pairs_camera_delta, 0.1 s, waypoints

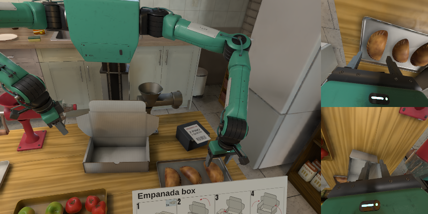R -380 85 803, 18 69 70, -59 -50 64, 30. L 232 225 846, -9 73 67, -97 8 -22, 74. Base. Camera 717, 7 -82 -57

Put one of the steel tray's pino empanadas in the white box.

R: position x=+1 y=+0 z=+1 rotation rx=-0.2 ry=-0.2 rz=-0.2 | L: position x=-2 y=+3 z=+3 rotation rx=+3.6 ry=-0.2 rz=+0.8 grip=-1 | base forward=+0 left=+0 turn_left=+0.0
